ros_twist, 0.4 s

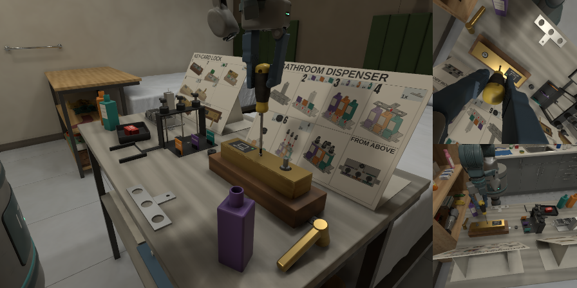R 614 -89 258, -1 -2 -100, -26 97 -1, 31. Camera 195 -447 357, 60 69 -40, 75 -66 -2

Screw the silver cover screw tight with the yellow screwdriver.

twist: {linear: {x: 0.042, y: 0.006, z: 0.002}, angular: {x: -0.01, y: 0.00, z: -2.20}}
gripper: {position: 0.021}
